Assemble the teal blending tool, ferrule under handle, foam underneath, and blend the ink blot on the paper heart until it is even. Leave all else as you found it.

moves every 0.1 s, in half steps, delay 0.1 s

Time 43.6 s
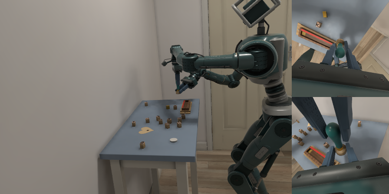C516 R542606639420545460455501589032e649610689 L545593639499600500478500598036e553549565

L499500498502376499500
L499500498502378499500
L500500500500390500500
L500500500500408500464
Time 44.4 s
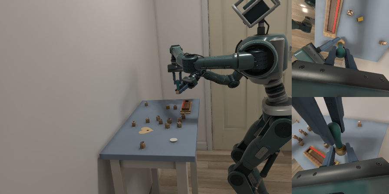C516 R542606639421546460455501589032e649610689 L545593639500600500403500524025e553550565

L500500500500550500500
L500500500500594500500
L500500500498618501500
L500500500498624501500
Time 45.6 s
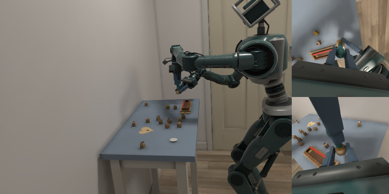C516 R542606639420545460455500589032e649610689 L545593639499600500584501553025e553548564

L500500500498624501500
L500500500498624501500
L500500500498622501500
L500500500500622500500
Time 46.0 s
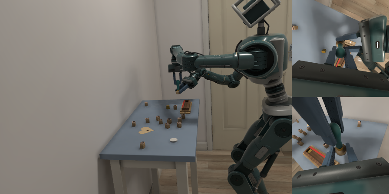C516 R542606639420545460455499590032e649610688 L546593639499600501595501468025e553548564

L500500500500622500500
L500500500498624501500
R500500500497500499500 L500500500498624501500
L500500500500624500500
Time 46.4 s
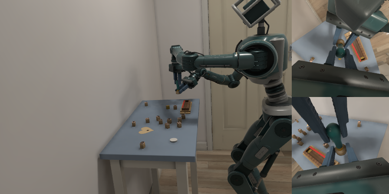C516 R542606639420545460455499589032e649610688 L546593639500600500535500406025e553547564

L500500500500624500500
L500500500500622500500
L500500500500622500500
L500500500500620500500
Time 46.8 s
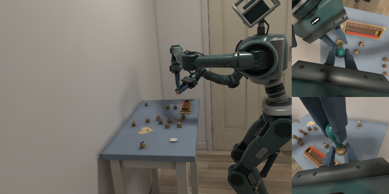C516 R542606639420546460455500589032e649610688 L545593639500600500449500414025e553547564

L500500500500610500500
L500500500500594500500
L500500500499558498500
hold
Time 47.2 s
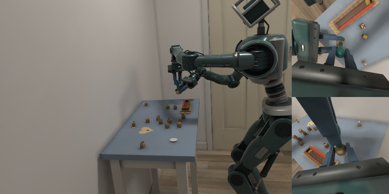C516 R542606639420546460455500589032e649610689 L545593639500600500407500462025e553547564

L500500500500504500500
hold
L500500500500500500511
hold
hold
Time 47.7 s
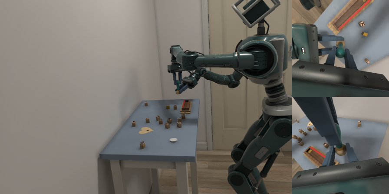C516 R542606639420545460455500590032e649610688 L545593639500600500407500464031e553547564

hold
L500500500500492500500
L500500500500450500500
L500500500502406499500
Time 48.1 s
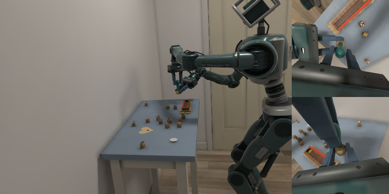C516 R542606639420545460455500590032e649610688 L545593639500600500409500459036e553547564

L502500499502382499500
L502500499502378499500
L500500500500376500500e501506502
L498500501501376502500
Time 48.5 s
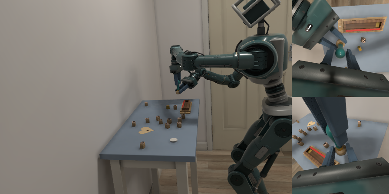C516 R542606639420545460455500590032e649610688 L546593639500600501459501409036e553547563

L501500502503378501500
L501498502503378501500
L500500500502376499500
R500500500 L500500500502376499500
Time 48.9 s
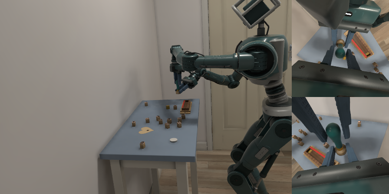C516 R542606639420545460455500589032e648611689 L546593639499600501555501416036e553548564

L500500500502376499500
L500500500502378499500
L500500500500378500500
L500500500500378500500
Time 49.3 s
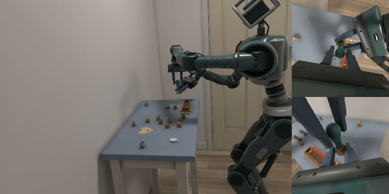C516 R542606639420545460455500590032e648611689 L545593639499600501599501490036e553548564

L500500500502376499500
L500500500503378501500e500510504
L500500500503378501500
L501500502502378499500
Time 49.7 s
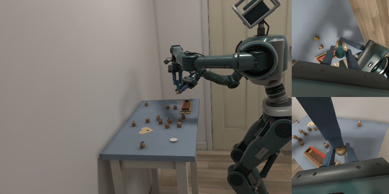C516 R542606639420545460455500589032e648611689 L545593639499600500578501563036e553549564

L500500500500376500500
L500502500500376500500
L499502498500376500500
L499500498502378499500
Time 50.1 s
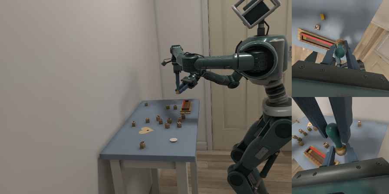C516 R542606639420545460455500589032e648611689 L545593639499600500489500599036e553550565

L499500498503378501500
L500500500503378501500
L500500500502390499500
L500500500500408500464
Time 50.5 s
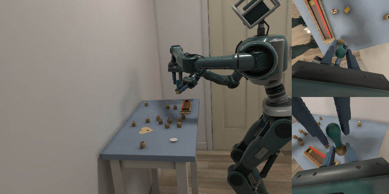C516 R542606639420545460455500589032e648611689 L545593639500600500416500555036e553551564

L500500500500444500500
L501500502500478500500
hold
L500500500500508500500
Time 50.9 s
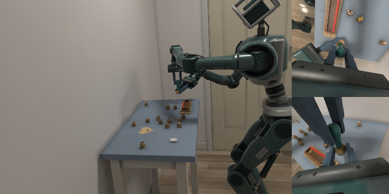C516 R542606639420546460455500589032e648611689 L545593639500600500403500524025e553551565

L500498500500550500500
L500500500500594500500
L500500500498618501500
L500500500498624501500
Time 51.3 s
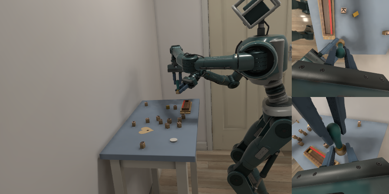C516 R542606639420545460455500590032e648611689 L545593639500600500423500564025e553550565

L500500500498624501500
L500500500498624501500
L500500500498624501500
L501500502499622498500
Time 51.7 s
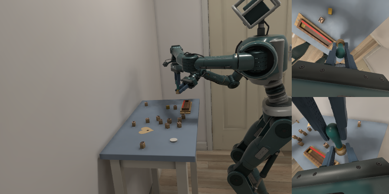C516 R542606639420545460455500590032e648611689 L545593639499600500501500600025e553549564

L501500502499624498500
L501500502500622500500
L500500500500622500500
L500500500498624501500
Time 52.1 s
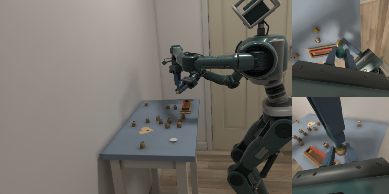C516 R542606639420545460455500590032e648611689 L545593639499600500578501563025e553549564

L500500500498624501500
L500500500500624500500
L500500500500624500500
L500500500500624500500
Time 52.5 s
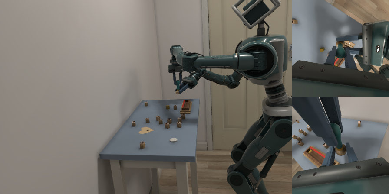C516 R542606639420545460455500590032e648611689 L545593639499600501599501490025e553549564

L500500500498624501500
L500500500498622501500
L500500500498624501500
L500500500500624500500
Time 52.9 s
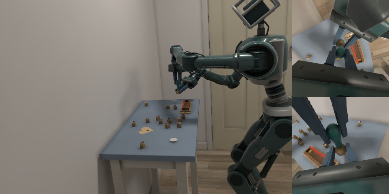C516 R542606639420545460455500590032e648611689 L546593639500600501545501411025e553548564

L500500500500622500500
L500500500500622500500
L500500500500624500500
L500500500500622500500
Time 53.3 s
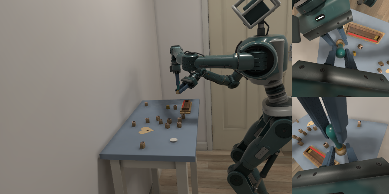C516 R542606639420546460455500590032e648611689 L545594639500600500459500409025e553548564

L498500501500612500500
L498500501500594500500
L500500500500556500500
L500500500500520500500
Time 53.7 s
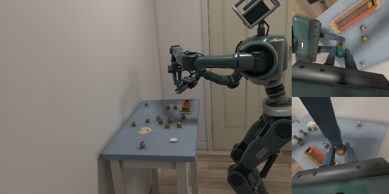C516 R542606639420546460455500590032e648611689 L545594639500600500410500456025e553548564

hold
hold
L500500500500500500511
hold
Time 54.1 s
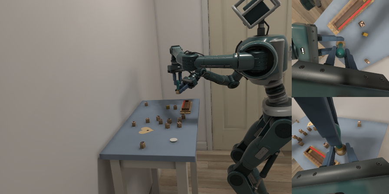C516 R542606639420546460455500590032e648611689 L545594639500600500407500464026e553548564

hold
hold
L500500500500492500500
L500500500502452499500
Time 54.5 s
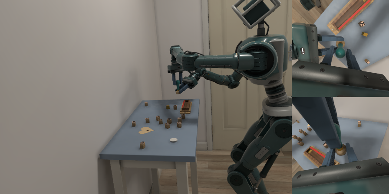C516 R542606639420545460455500589032e648611689 L545594639500600500407500463036e553548564

L500500500502408499500
L502500499502386499500
L502500499500380500500
L500500500500380500500
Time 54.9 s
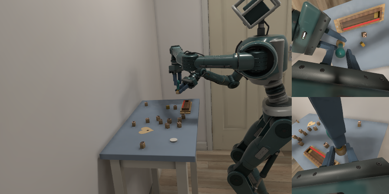C516 R542606639420545460455500589032e648611689 L546594639500600501448501415036e553548564

L500500500501378502500
L501500502503380501500
L500500500503380501500
L500500500502378499500
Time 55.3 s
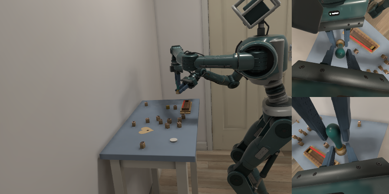C516 R542606639420545460455500590032e648611689 L546594639499600501532501405036e553548564

L500500500502378499500
L501500502502380499500
L501500502502380499500
L498500501500380500500e502508504
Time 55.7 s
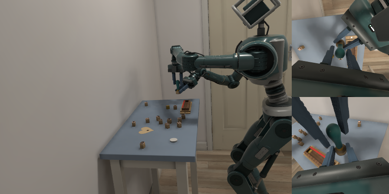C516 R542606639420545460455500590032e648611689 L546594639499600501589501454036e553548564

L498500501500380500500
L500500500502380499500
L500498500503380501500
L500500500501380502500
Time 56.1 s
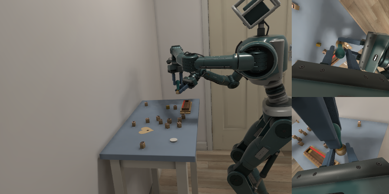C516 R542606639420545460455500590032e648611689 L545593639499600501588500548036e553549564

L500500500500380500500
L500500500502390499500
L500500500502410499464
L500500500500444500500
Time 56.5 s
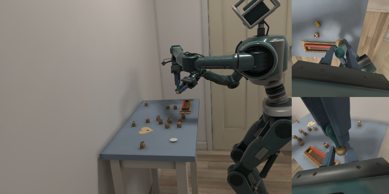C516 R542606639420545460455500589032e648611689 L545593639499600500525500597036e553549564

hold
hold
L500500500500508500500
L500500500500548500500
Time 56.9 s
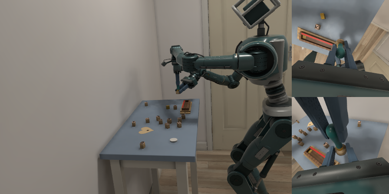C516 R542606639420545460455501590032e648611689 L545593639499600500510500600025e553549565

L500500500500590500500
L500500500498612501500
L500500500498616501500
L500500500500616500500
